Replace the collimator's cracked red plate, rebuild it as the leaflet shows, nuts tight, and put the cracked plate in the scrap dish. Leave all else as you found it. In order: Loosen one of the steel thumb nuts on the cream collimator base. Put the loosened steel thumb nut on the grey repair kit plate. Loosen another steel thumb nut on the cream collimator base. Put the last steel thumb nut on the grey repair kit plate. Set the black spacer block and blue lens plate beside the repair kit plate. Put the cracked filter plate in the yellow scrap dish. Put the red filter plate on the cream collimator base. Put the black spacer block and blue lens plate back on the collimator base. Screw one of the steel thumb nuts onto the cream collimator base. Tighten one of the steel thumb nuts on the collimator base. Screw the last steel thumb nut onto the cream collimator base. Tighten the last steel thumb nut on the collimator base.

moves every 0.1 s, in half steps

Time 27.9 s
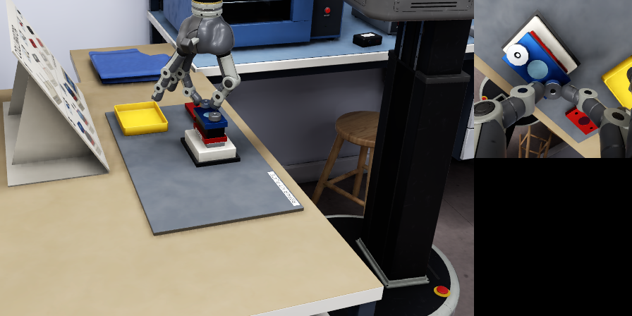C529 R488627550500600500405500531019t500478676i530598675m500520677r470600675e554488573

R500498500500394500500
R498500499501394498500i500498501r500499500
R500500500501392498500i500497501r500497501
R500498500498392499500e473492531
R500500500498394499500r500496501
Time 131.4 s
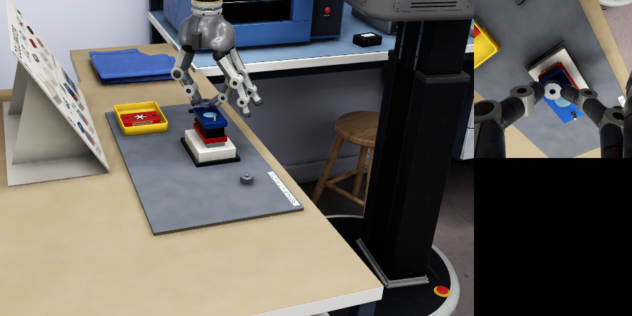C529 R488627550500600500592500461019t500477675i530603674m500520677r470594676e529485602

R500502500500610500500
R498502499500608500500
R498502499501608498500e528498462
R500502500501608498500
R499502502500608500500
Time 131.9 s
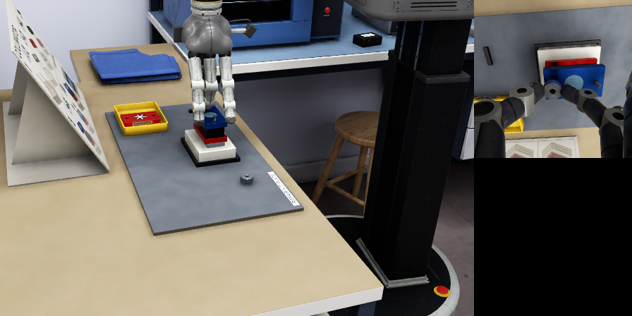C529 R488627550501600500512499401019t500477675i530603674m500519677r470594676e536483593

R499502502500608500500
R499502502500608500500
R499502502501608498500
R499502502501608498500
R499502502502608501500
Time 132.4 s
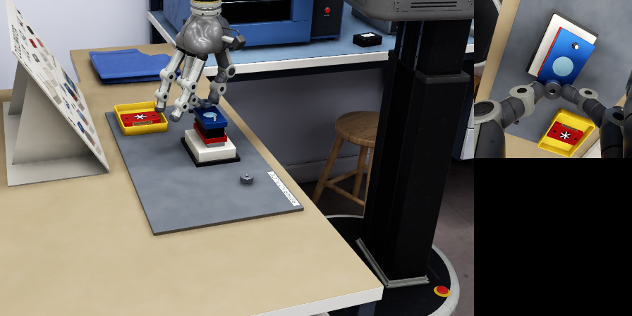C529 R487627550501600499420500440019t500477675i530603674m500519677r470594676e543484585

R499502502502608501500
R499502502500608500500
R501502503500608500500e533514460
R501502503500608500500
R501502503500608500500
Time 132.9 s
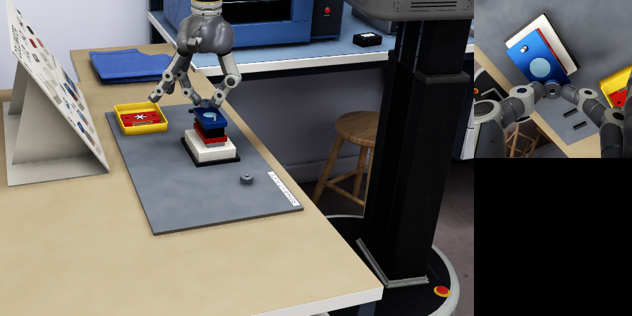C529 R488627550500600500408500539019t500477675i530603674m500519677r470594676e552487575

R501502503501608498500
R501502503501608498500
R502502501500606500500
R502502501502608501500
R502502501502608501500e539536457
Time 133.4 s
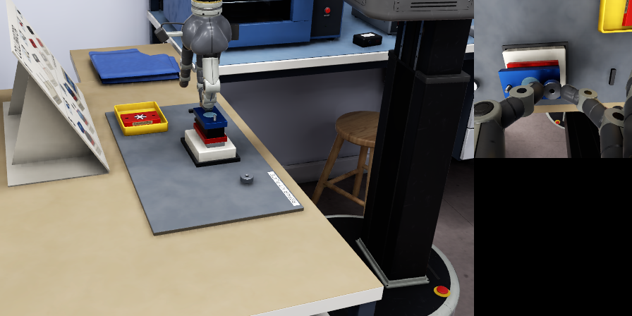C529 R488627550500600500487501599019t500477675i530603674m500519676r470594676e561493565

R502502501500608500500
R502502501500608500500
R500502500501606498500
R500502500501606498500
R500502500500600500500
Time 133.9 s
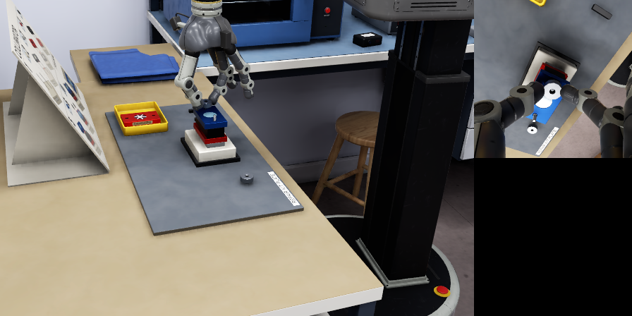C529 R488627550501600500579500561019t500477675i530603674m500519677r470594676e570503555

R500502500500562500500
Rt500505499i500504497m500493498
R500500500500502500500t500502499i500502499m500498499
R500498500500492500500t500499500i500501500m500501500
R500498500500452500500t500498500m500502500
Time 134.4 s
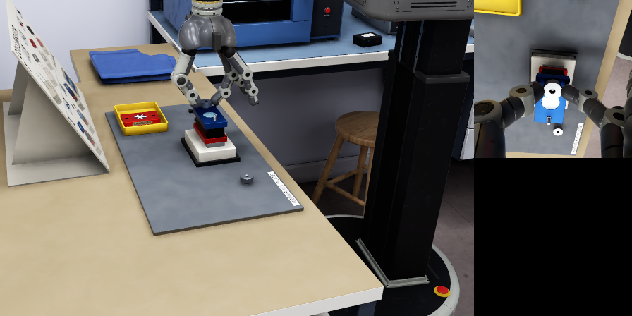C529 R488627550500600499592500539021t500476675i530603674m500521677r470594676e572506553

R499498502500412500500t500497500m500502500
R499498502500394500500i500499500m500502500
R499498502500392500500t500498500i500504498r500506498e473464531
R500498500499392502500m500501500r500507497
R502498501500392500500t500499500i500514491m500502501r500515492
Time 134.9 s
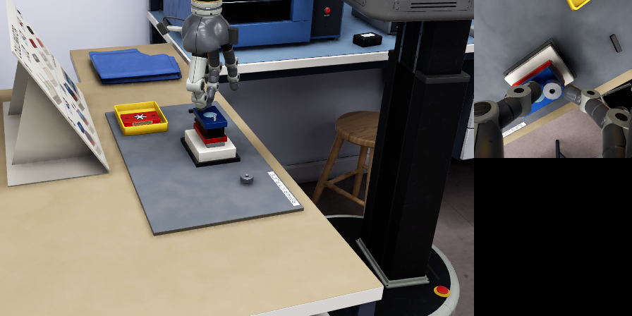C529 R488627550500600500521500598026t500473676i530605672m500523677r470598674e564496562

R499498502500394500500t500499500i500515489m500502501r500516490
R497500501500394500500i500513490m500502501r500516490
R500500500500392500500t500499500i500509492r500513491
R501498498498392499500i500508493m500501500r500510493
R500498500498394499500i500505496m500501500r500508494
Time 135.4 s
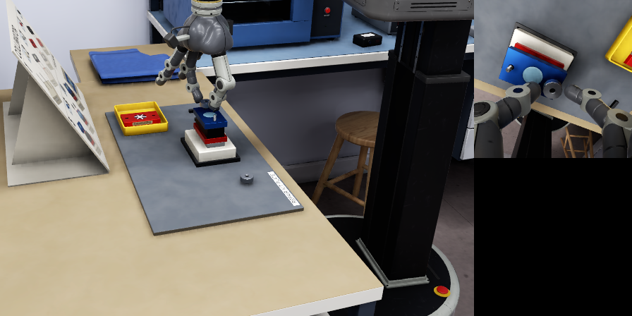C529 R488626550500600500426500567029t500472676i530618663m500525678r470619661e555488572

R499500502500394500500i500505496r500505496
R500500500500394500500i500505496r500503498e472488529
R500500500500394500500
R500500500500392500500
R500500500498392499500
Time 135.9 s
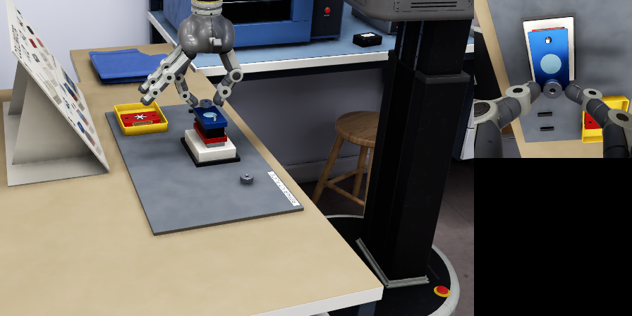C529 R488627550500600500405500469030t500472676i530624657m500526678r470624658e547485581

R500498500498394499500
R500500500500394500500r500502498
R500500500500394500500
R500500500500394500500
R501498503500392500500
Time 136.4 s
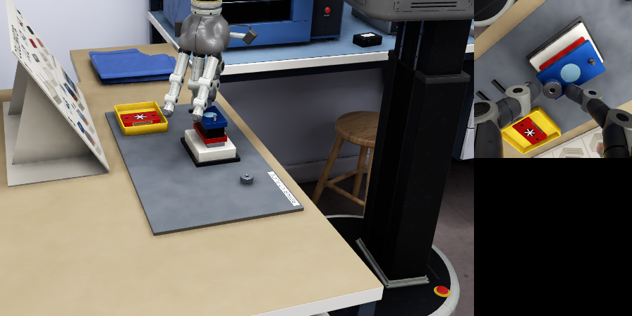C529 R488627550500600500478500402030t500472676i530625657m500526678r470623659e538483591

R502498501500392500500e478500527
R500500500500394500500
R500502500500394500500
R500500500500394500500
R501500503498394499500
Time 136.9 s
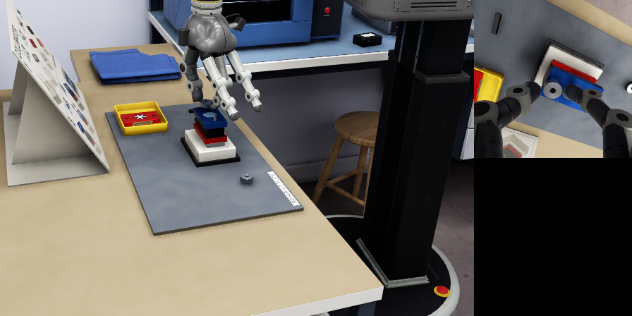C529 R488626550500600500574500432030t500472676i530625657m500526678r470623659e532484600

R502502501498394499500
R500502500500402500500t500504500m500496500r500502498
R500502500500438500500t500505500m500495500
R500502500
Rt500505500m500495500
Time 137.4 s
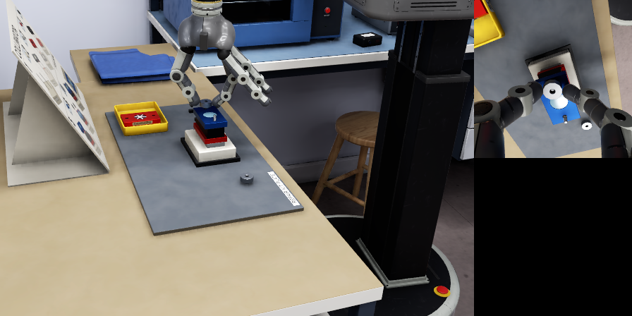C529 R488627550501600500600499495024t500475676i530625657m500522678r470622659e526486606

Rt500501499m500498499r500502498
Rt500504499i500497503m500493498r500500499
Rt500507498i500493506m500489496r500496503
R500502500500508500500i500493506r500493506
R500500500500546500500t500508497i500492506m500489496r500493505e516494481
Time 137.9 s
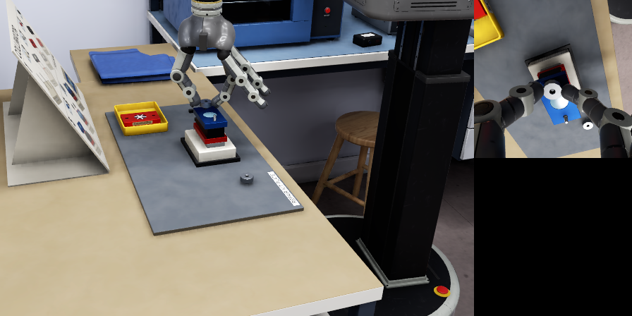C529 R488627550501600500600499492021t500476676i530619662m500521678r470615665e526486605

R500500500500586500500i500492506r500495504
R501500498500604500500i500492506r500496503
R501500498500608500500t500507498i500492505r500494504
R500500500500608500500i500492505r500497502
R500500500501608498500i500492505
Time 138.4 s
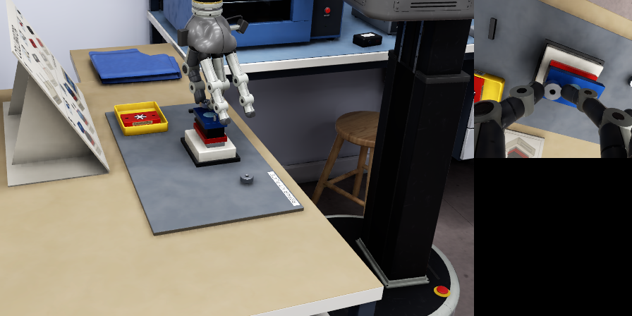C529 R488627550500600499551499414020t500477675i530608670m500520677r470607671e533484597

R498500499501608498500i500492505r500499501
R498500499502608501500
R500500500502606501500
R500500500500606500500r500501500e531502464
R499500502500606500500
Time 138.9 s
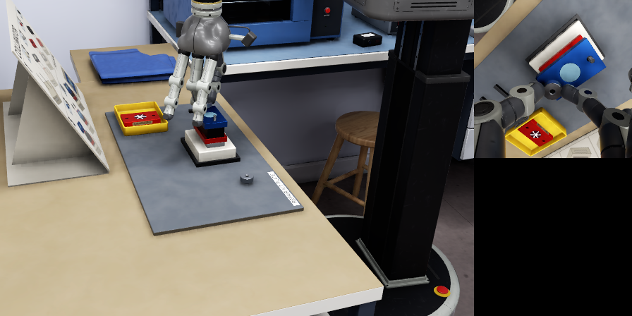C529 R488627550500600500451500413019t500477675i530600675m500520677r470607671e541484588

R499500502500608500500
R499500502500608500500
R499500502500606500500
R499500502500608500500
R499500502500608500500
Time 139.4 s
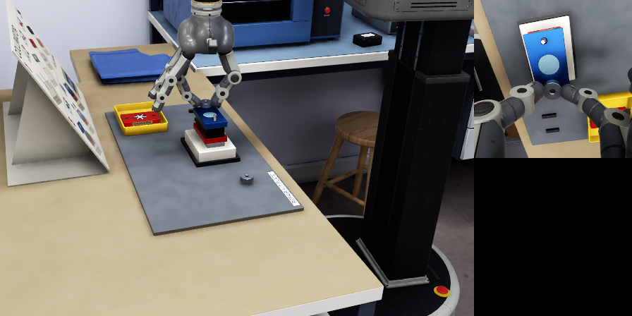C529 R488627550500600499400500499019t500477676i530600675m500520677r470607671e548486579

R499500502500606500500
R499500502501606498500
R499500502501606498500e536522458
R502500501502608501500
R502500501502608501500
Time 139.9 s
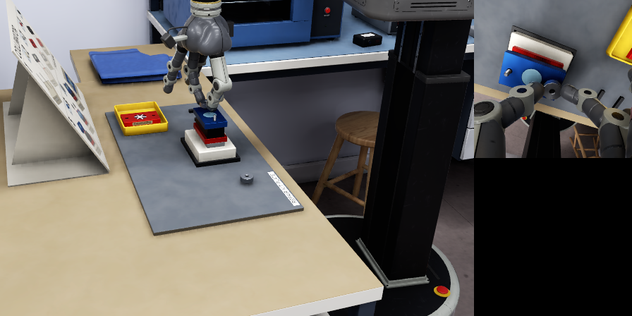C529 R488627550500600500448501586019t500477676i530600675m500519677r470607671e558491568

R502500501500606500500
R502500501500606500500
R502500501500608500500
R502500501502608501500
R500500500503606499500
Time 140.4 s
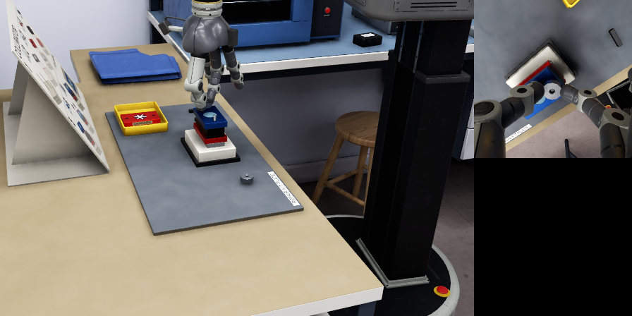C529 R488627550500600500548500588019t500477676i530600675m500519677r470607671e567499558

R500500500500606500500
R500500500500600500500
R502500501500562500500
Rt500506498m500493498
R499498502500502500500t500502499m500497499
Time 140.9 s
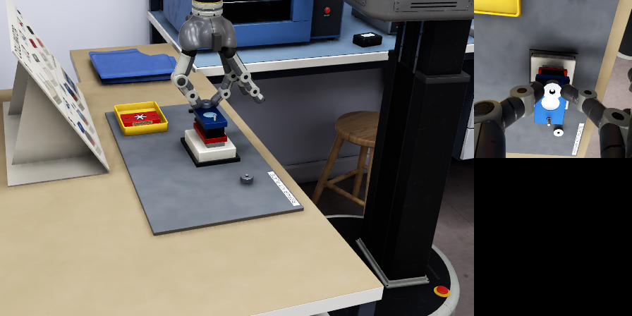C529 R488627550500600499593500537019t500477676i530600675m500520677r470607671e572507553

R499498502500492500500t500499500m500501500r500501500
R499498502500452500500t500498500m500502500
R499496502500412500500t500496500m500503500
R500496500500394500500m500503500r500501500
R500496500500392500500r500498501
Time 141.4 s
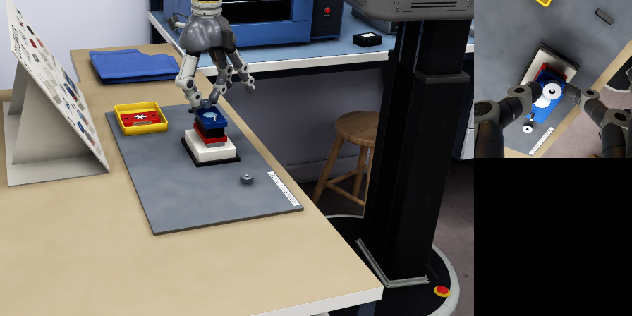C529 R488627550500600500559500581026t500473676i530600675m500523678r470608670e568500558

R500498500500392500500i500508495m500502500r500505497e471466532
R500500500500392500500i500514491r500511492
R500500500500392500500i500518487m500502500r500513491
R500498500498394499500i500514490r500508494
R500498500498394499500i500512491r500505495
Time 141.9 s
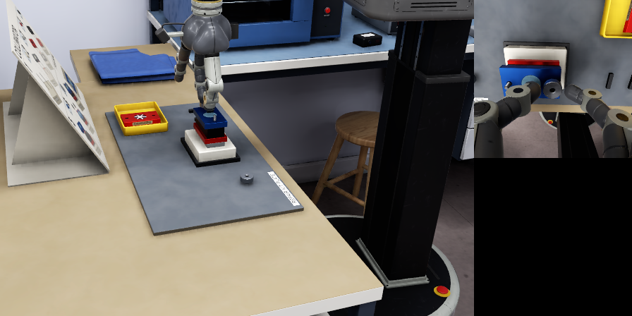C529 R488627550500600500460500591030t500472676i530616664m500526678r470616664e559491568

R499498502500394500500i500508494r500506495
R500500500500392500500i500505496r500508493
R500500500498392499500
R500500500498394499500r500503497
R500498500500394500500e474488530
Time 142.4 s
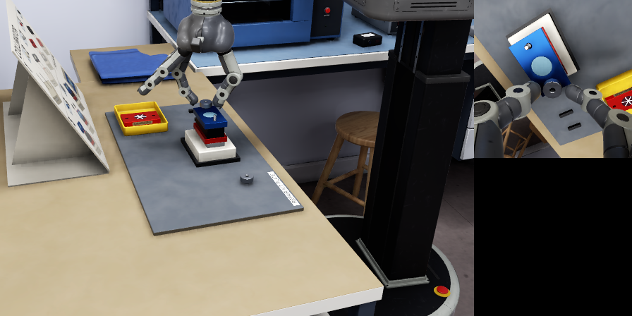C529 R488627550500600500401500511030t500472676i530624657m500526678r470624658e549486578

R500498500500394500500
R500500500500394500500
R499500502500394500500
R500500500498392499500
R501500498498394499500
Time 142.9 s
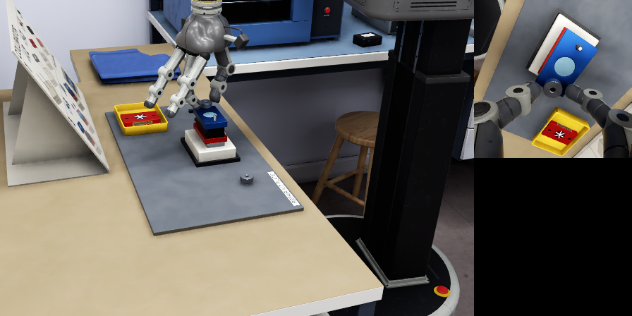C529 R488626550500600500441500419030t500472676i530624657m500526678r470624657e542483587

R500500500500394500500
R499500502500394500500e478498527
R502500501500394500500
R502500501500394500500
R499500502500394500500
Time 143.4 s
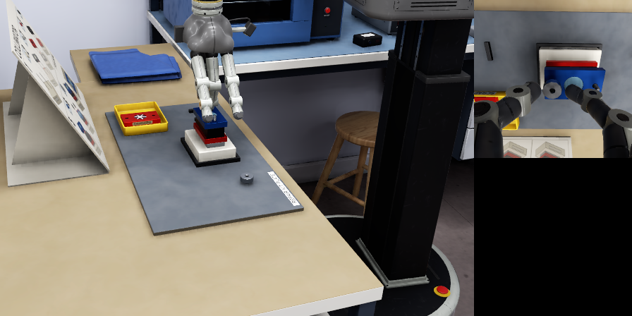C529 R488626550500600500539500408030t500472676i530624657m500526678r470624657e535483596

R499500502500392500500
R500500500498392499500
R502502501498394499500
R502504501500400500500t500504500m500496500
R500504500500440500500t500505500
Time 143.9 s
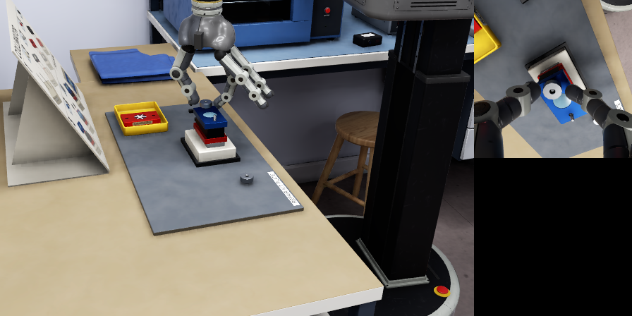C529 R488627550501600500599499486030t500473676i530624657m500526678r470624657e527485605

R498502499500482500500m500496500
R500500500500498500500t500505500m500496500
Rt500499500m500499500
Rt500503499m500496499r500499501
Rt500506498i500497503m500492497r500494505
R500502500500508500500t500509497i500492507m500489496r500493506
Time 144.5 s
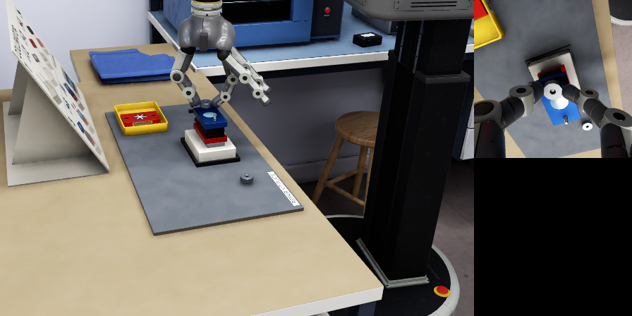C529 R488627550500600500600500494022t500476676i530623658m500521678r470622659e526486605

R501500498500546500500i500491508r500492506e516494481
R503500499500588500500i500491507m500489497r500492506
R503500499500606500500i500491506r500492506
R501500498500608500500i500493505r500492505
R501500498500608500500i500492505r500492505
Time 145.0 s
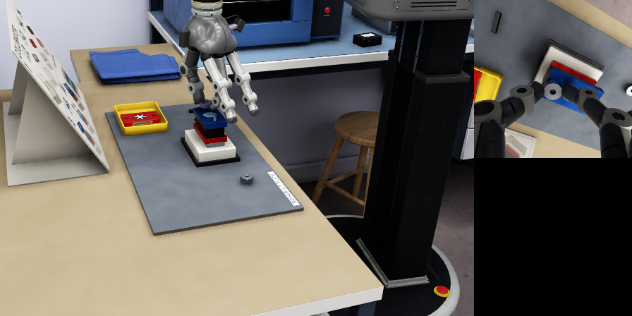C529 R488627550500600500560500420021t500477676i530610669m500521678r470610668e532484599

R499500497500608500500i500492505r500492505
R498500499500608500500r500492505
R498500499500608500500i500495503r500492505
R498500499501606498500i500496502r500492504e531502464
R498500499501606498500
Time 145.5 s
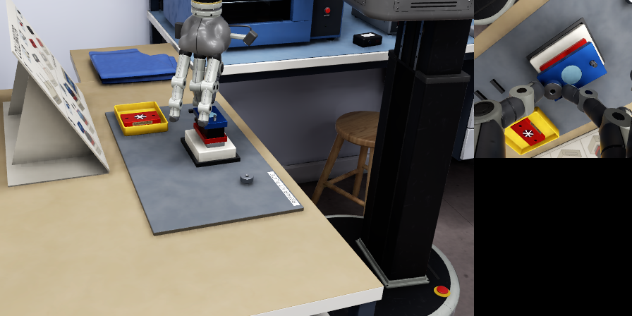C529 R488627550501600500461500408021t500477676i530601674m500521678r470598675e539484590

R498500499500608500500
R497500501500608500500i500497501r500497501
R499500502500606500500
R499500502502608501500
R499500502502608501500i500497501
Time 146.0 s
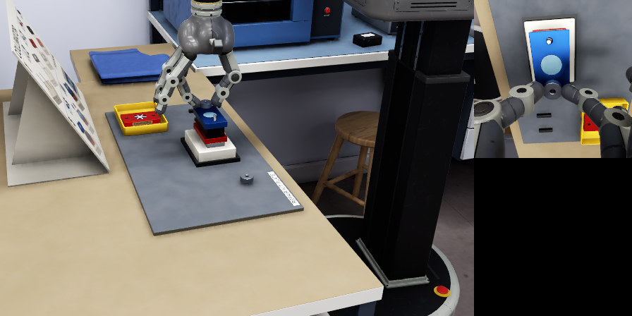C529 R488627550500600500401500488021t500476676i530597675m500521678r470595676e547485581

R499500502500606500500
R499500502500606500500
R501500503500608500500
R501500503500608500500e536520460
R501500503501608498500
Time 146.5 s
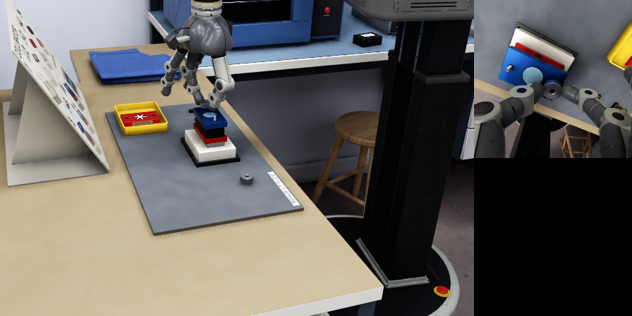C529 R488627550500600499440501580021t500476676i530595676m500521678r470594676e556489571

R501500503501606498500
R501500503500606500500
R502500501502608501500
R502500501502608501500
R502500501500608500500
